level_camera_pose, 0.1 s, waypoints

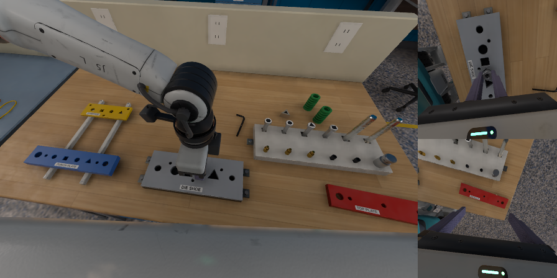R 468 247 62, 0 100 0, 100 0 -4, 128. L -22 402 169, 0 100 0, 15 0 99, 24. Camera 448, 0 83 56, 100 0 0
R617562266500600500600500496128 L494600292500600500515500599024

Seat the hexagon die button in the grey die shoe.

L494601292500600500515500599000
